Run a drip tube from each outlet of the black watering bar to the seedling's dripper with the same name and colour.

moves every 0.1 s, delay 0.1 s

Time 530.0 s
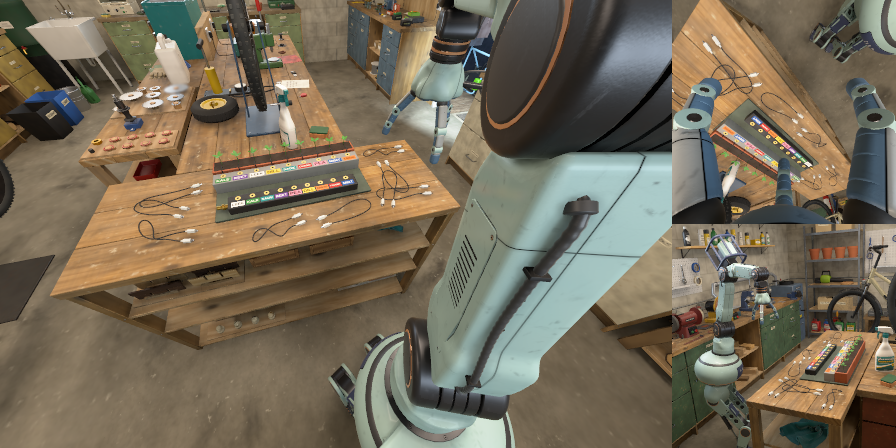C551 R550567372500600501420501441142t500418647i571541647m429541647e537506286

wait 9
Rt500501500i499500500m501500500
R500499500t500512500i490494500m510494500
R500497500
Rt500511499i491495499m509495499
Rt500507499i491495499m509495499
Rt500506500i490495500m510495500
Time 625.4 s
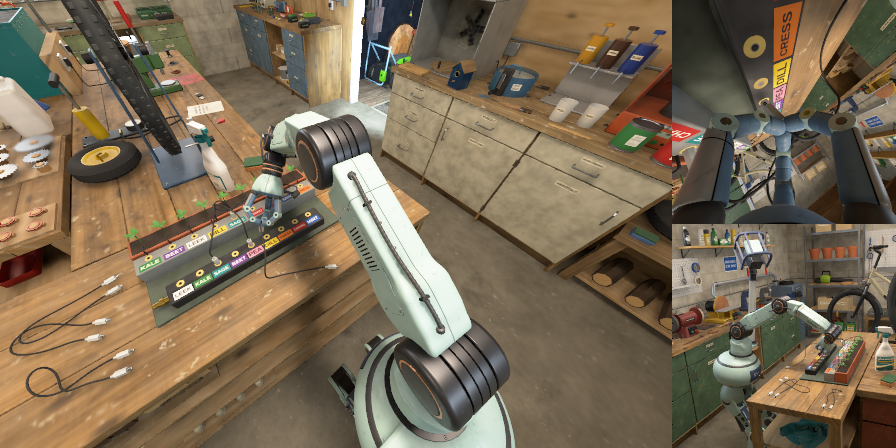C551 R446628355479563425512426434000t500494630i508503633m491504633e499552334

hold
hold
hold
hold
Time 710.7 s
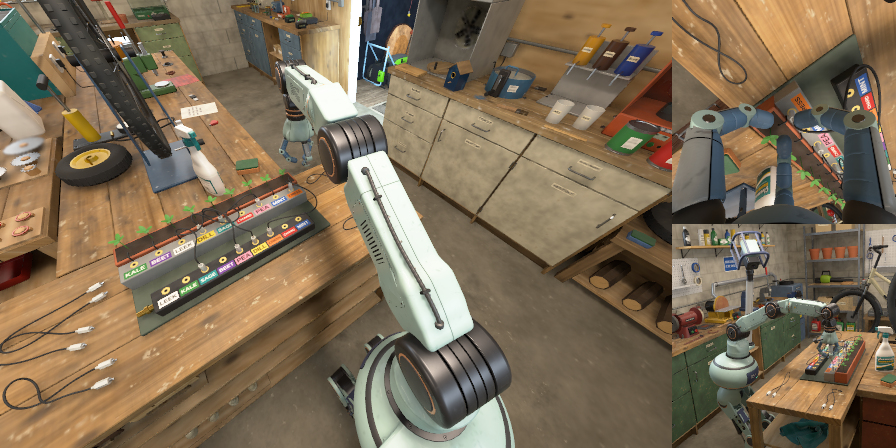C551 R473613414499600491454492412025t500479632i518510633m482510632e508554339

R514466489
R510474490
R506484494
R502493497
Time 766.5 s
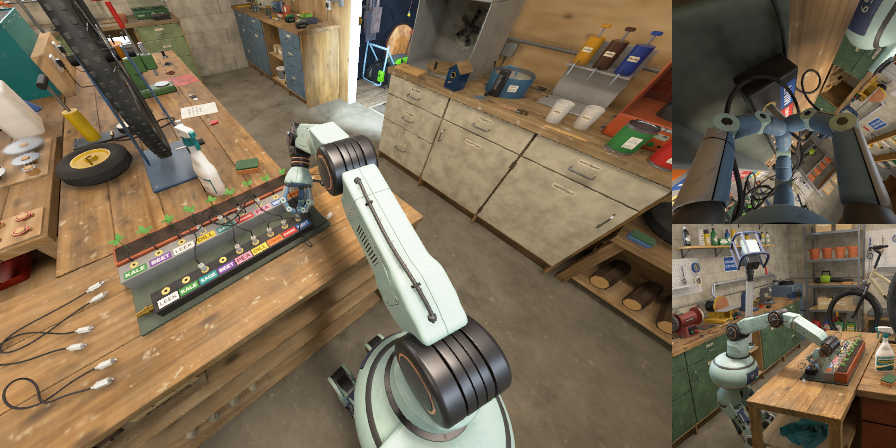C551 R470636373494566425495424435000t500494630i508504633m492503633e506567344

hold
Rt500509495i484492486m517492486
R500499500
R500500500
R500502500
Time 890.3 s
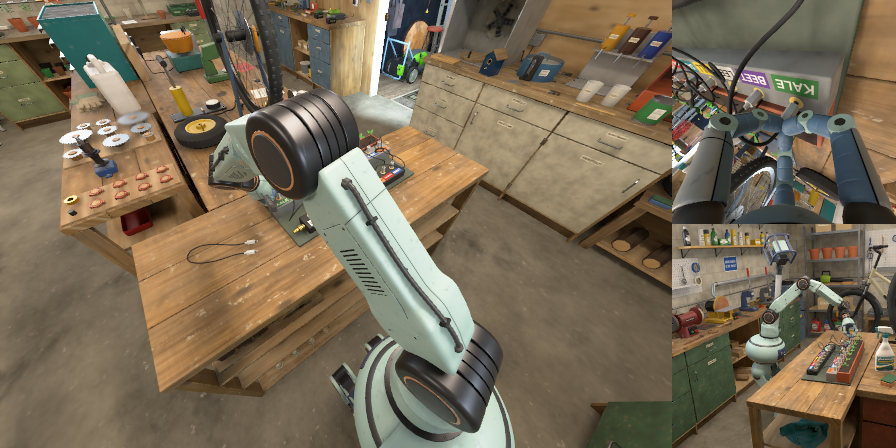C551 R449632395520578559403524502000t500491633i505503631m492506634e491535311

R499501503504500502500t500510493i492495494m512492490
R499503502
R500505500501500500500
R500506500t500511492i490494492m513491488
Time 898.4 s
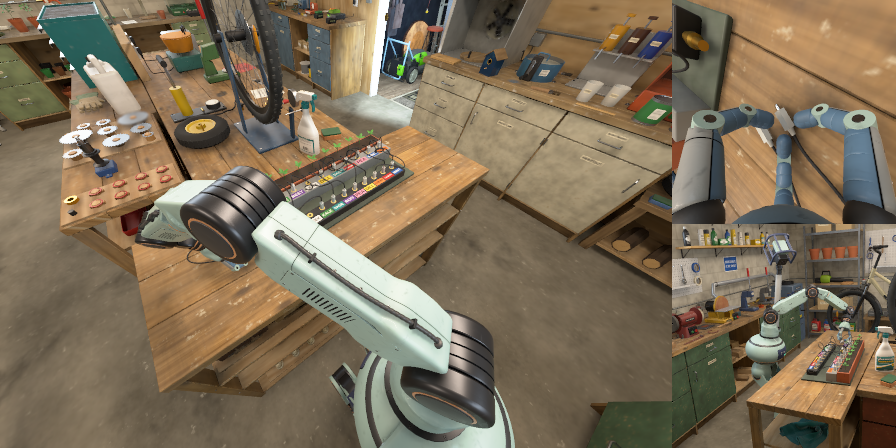C551 R431654347549582528429557459025t500479632i518510633m482510632e468555301

Rt500505500i495498500m504498500
R500503500t500504500i495498500m504498500
R500504500t500503500i495498500m504498500
R501504500t500503500i495499500m504499500
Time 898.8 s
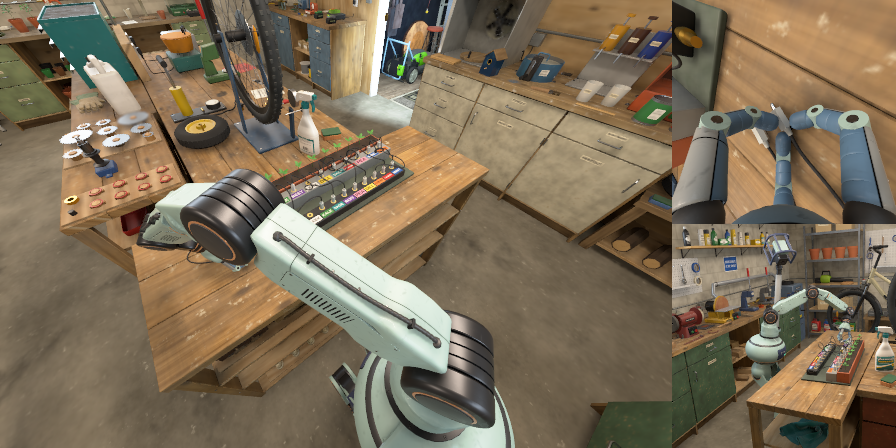C551 R430654347549582529429557459015t500485632i514507633m486507632e467556301

Rt500499500i495498500m500501500
R501502500t500501499i497499498m503499498
R501498500t500503498i495498496m506498496
R501489501m506498497
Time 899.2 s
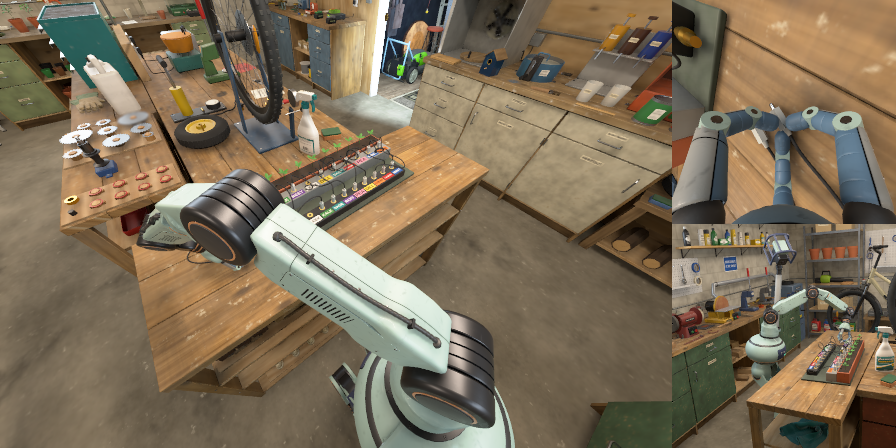C551 R431654347549582529429557459010t500486631i511505632m487506632e468556301

R500479500t500503499i495498496m507498496
R500472499i494498496m507498496
R500470500t500502499i493497496m507498496
R500474500t500503499m506498497
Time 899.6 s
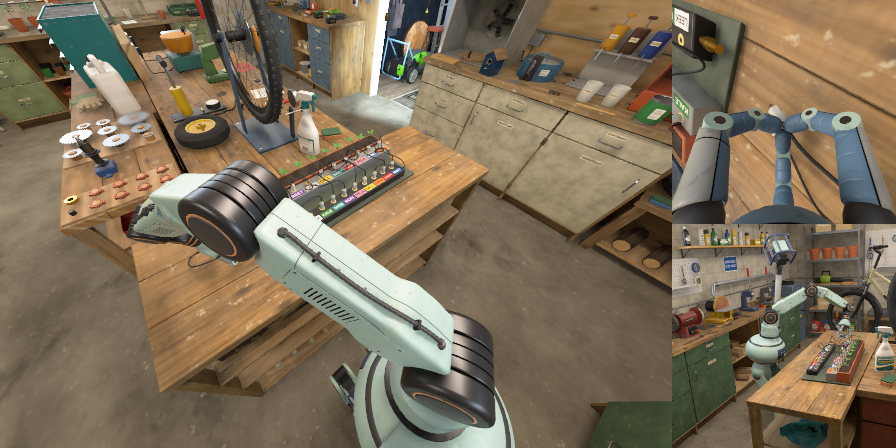C551 R431645347549582529429557459005t500488630i509504631m490504631e469552300

R500483500i493497495m507497496
R500492500t500504498i492496494m508497495
R500497500t500504499i491496494m509497495
Rt500503499i490496494m510497494
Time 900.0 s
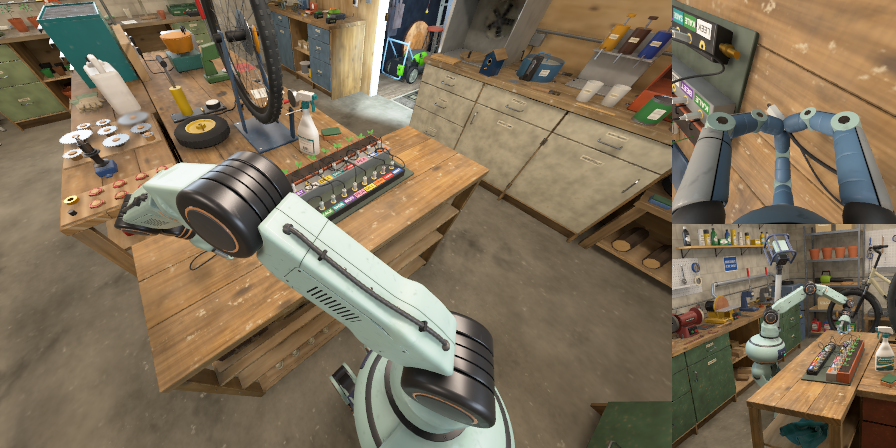C551 R431638347549582529429557459002t500492629i509503631m491503631e472548299

Rt500503499i489496493m510496494
R500499500t500504498i488495492m512496492
R500493501t500505498i487495491m512495492
R502484501498501503500t500506497i486494490m513495490
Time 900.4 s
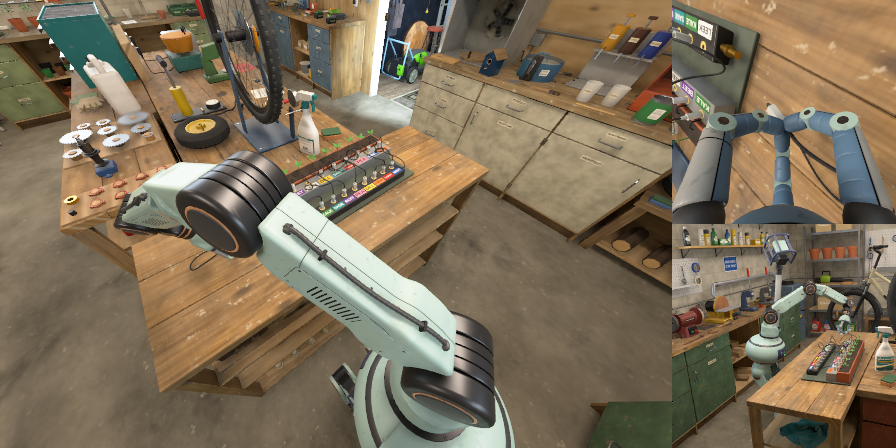C551 R431637347549582529429557459001t500492630i509503632m491503632e472547299

R505475503492502509500i485494489m514494489
R510470507485502514500t500507496i484493488m515494489
R514472510481502518500i484493487m516493488
R517476512480503520500t500508495
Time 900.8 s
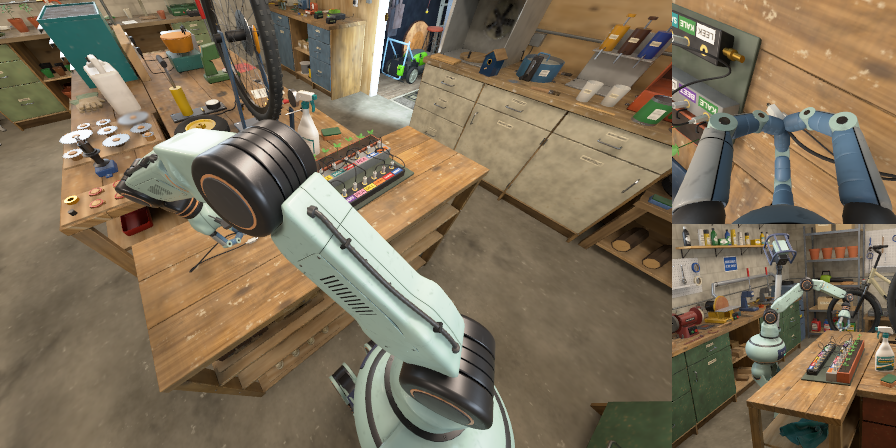C551 R434626349533594511419534452001t500493630i509503633m491503633e484535302

R521481515481504521500
R525484518483506522500
R531489521485508523500
R535494523487510524500
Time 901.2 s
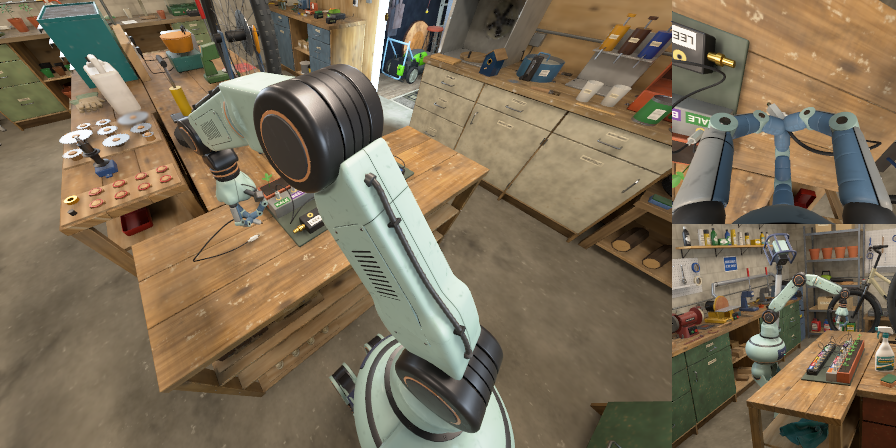C551 R444619356501599485410494456001t500493630i509503633m491503633e501526308

R537498524491512524500
R538500525494514523500
R540500525497515523500
R539501525500517522500
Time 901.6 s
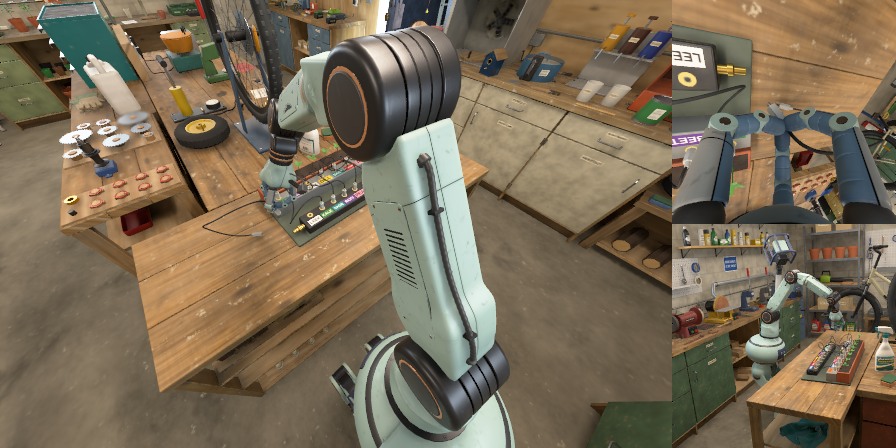C551 R460619366463591479412459476001t500493630i509503633m491503633e517520311

R539501525503519520500
R538504523505519518500
R530512519504516513500
R521521514502512507500
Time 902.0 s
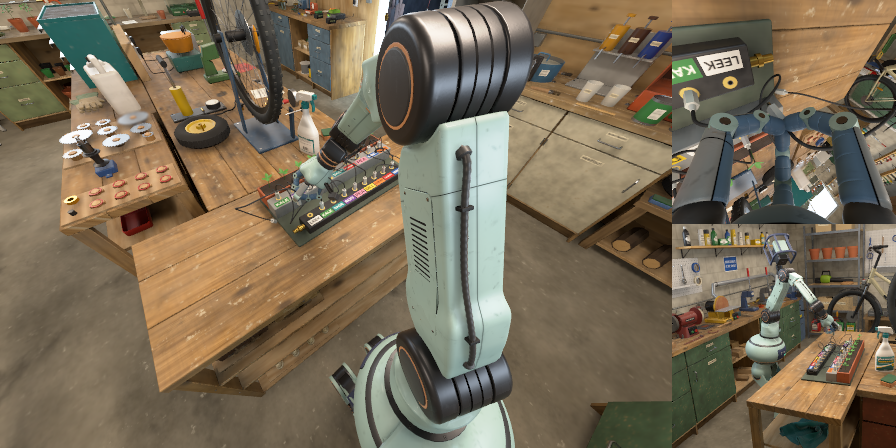C551 R474620376439579495421439494001t500493630i509503633m491503633e525518311

R510520508501506503500
R503513502i483492487m516493487
R500506499
hold
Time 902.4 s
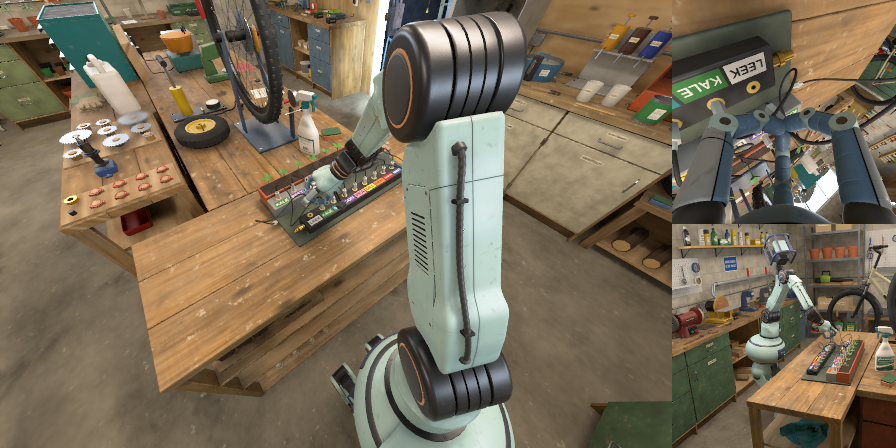C551 R478627379435576501424435500001t500493630i508503633m491503633e528520315

R500500500
Ri483492486
hold
hold
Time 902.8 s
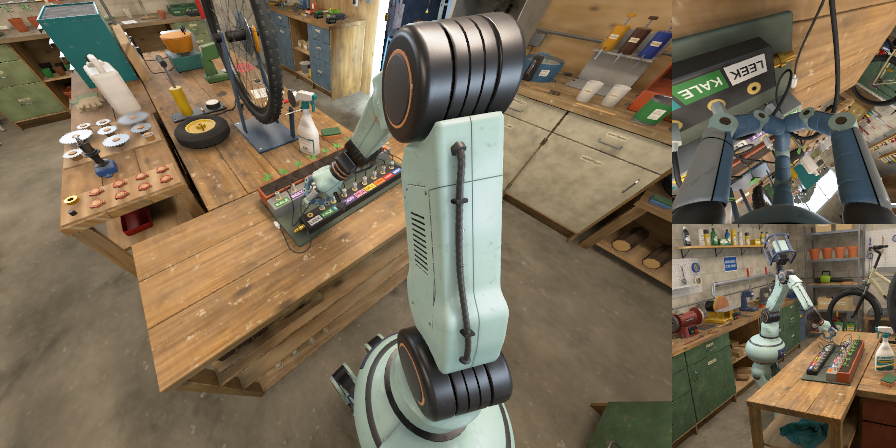C551 R478627379436576501424436500000t500493630i508503633m491503633e528520315

hold
hold
hold
hold
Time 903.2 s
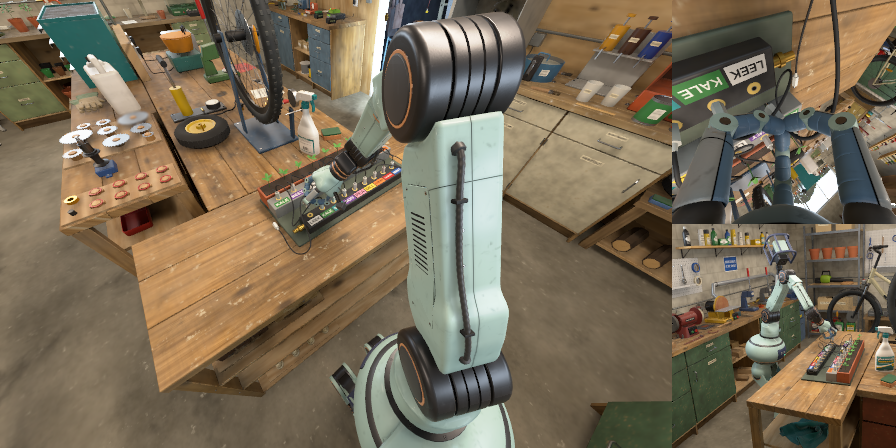C551 R478627379436576501424436500000t500493630i508503633m491503633e527520315

hold
hold
R501505500499500501500
R502510500498500502500
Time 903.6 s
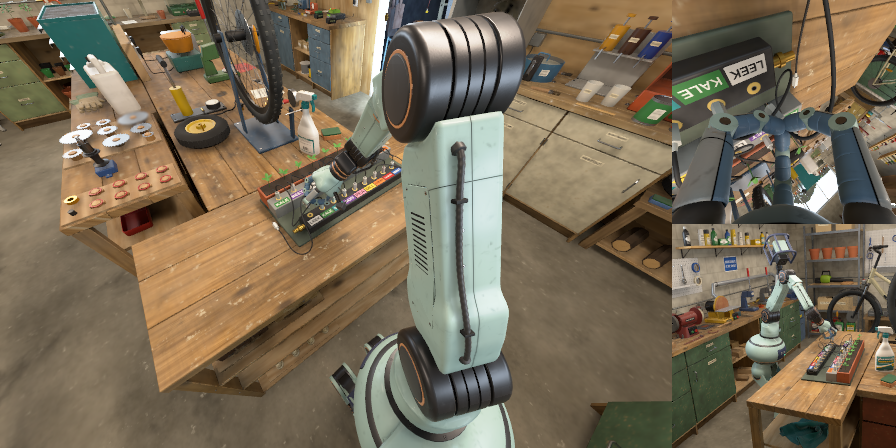C551 R478627379435576501424435500000t500493630i508503633m491503633e528520315

R503513500497500502500
R502515500497500502500
R501513500
R501509500
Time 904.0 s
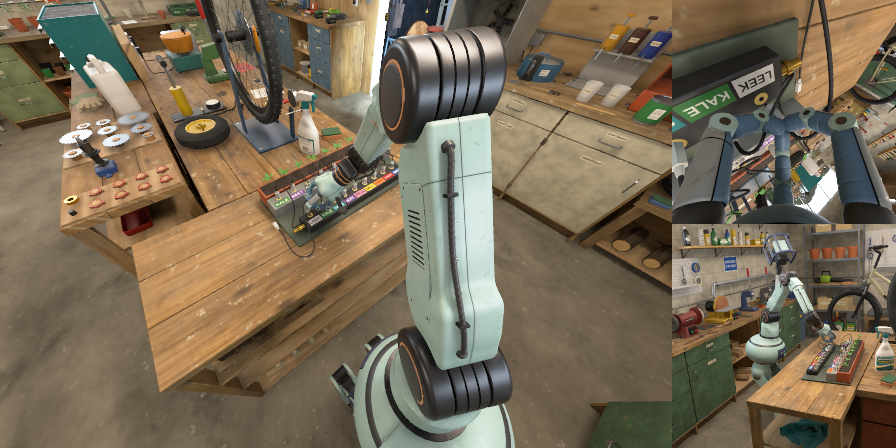C551 R479634378433574498426433502000t500493630i508503633m491503633e528524320

R500506500
R500504500
R500503500
Rt500508495
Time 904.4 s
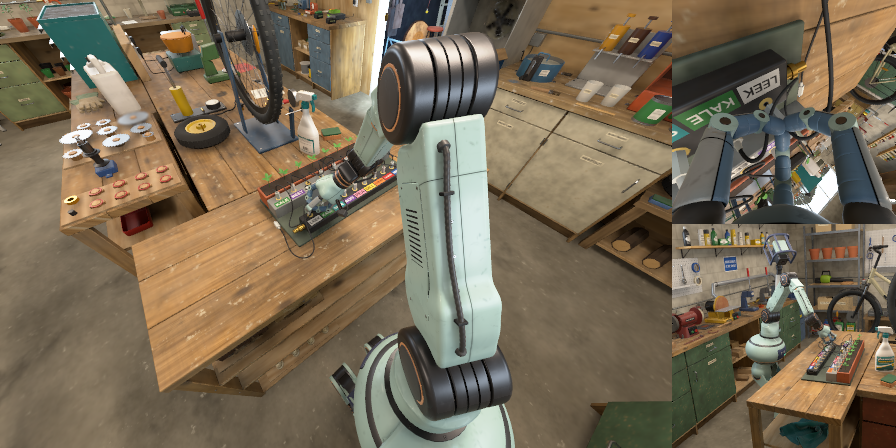C551 R479635379433574498426433502000t500493630i508503633m491503633e527524321

hold
hold
R500504500
R500507500
R500510500
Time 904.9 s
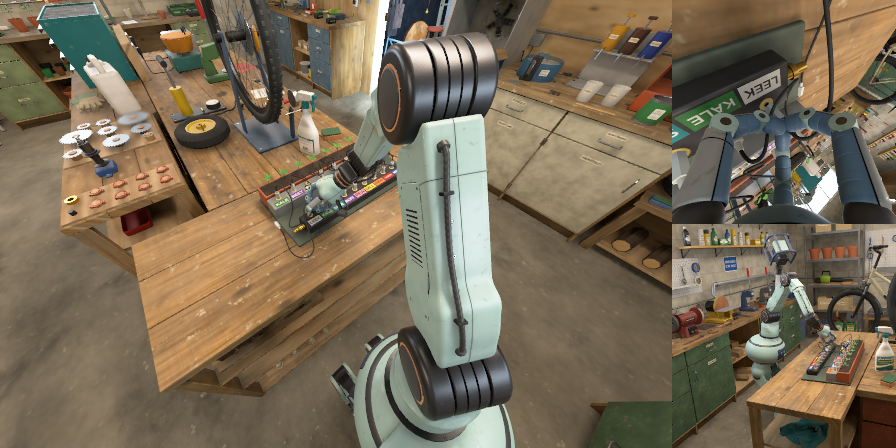C551 R479635379433574498426433502000t500494630i508503633m491503633e527525321

R499513500
R499516500m517491486
R499516500t500507495
R499517500
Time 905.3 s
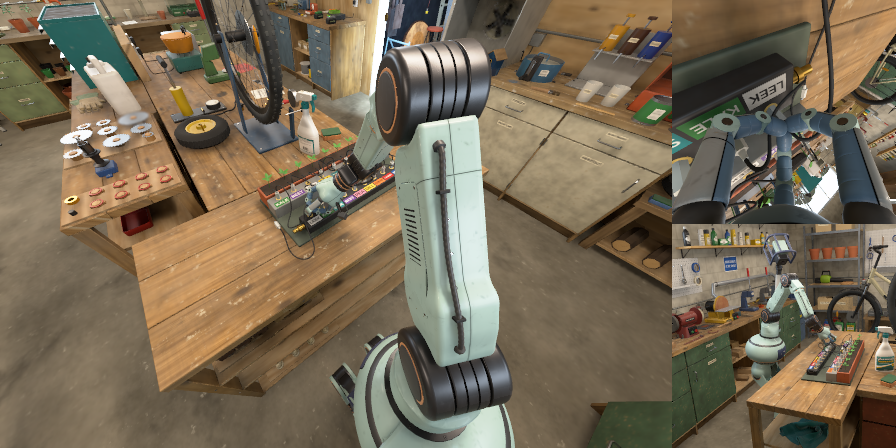C551 R479638379433574498426433502000t500495629i508506633m492506633e527526323

R498519500
hold
R497516500499500499500
R497507500
